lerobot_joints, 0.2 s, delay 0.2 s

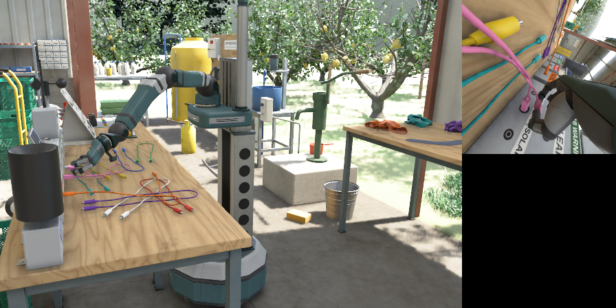R joints -41 74 54 -19 -77, 729 533 66, 93 2 -38, -3 100 -2, 5, tips 18 32 107, 22 60 109, 7 45 63. Torso joints 657. Base. Camera 696 2003 482, -35 -90 -25, -93 36 1
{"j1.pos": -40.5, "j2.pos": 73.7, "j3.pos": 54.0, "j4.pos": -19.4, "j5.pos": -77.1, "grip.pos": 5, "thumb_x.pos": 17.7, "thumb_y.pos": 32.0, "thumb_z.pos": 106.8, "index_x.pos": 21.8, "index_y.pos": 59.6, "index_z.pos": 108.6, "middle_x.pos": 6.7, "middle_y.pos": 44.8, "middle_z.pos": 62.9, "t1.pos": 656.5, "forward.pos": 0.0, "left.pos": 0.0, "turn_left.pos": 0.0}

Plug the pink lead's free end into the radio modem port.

{"j1.pos": -42.0, "j2.pos": 60.9, "j3.pos": 66.5, "j4.pos": -17.5, "j5.pos": -75.6, "grip.pos": 0, "thumb_x.pos": 19.1, "thumb_y.pos": 44.7, "thumb_z.pos": 100.5, "index_x.pos": 21.0, "index_y.pos": 46.4, "index_z.pos": 100.9, "middle_x.pos": 6.7, "middle_y.pos": 44.8, "middle_z.pos": 62.8, "t1.pos": 656.6, "forward.pos": 0.0, "left.pos": 0.0, "turn_left.pos": 0.0}
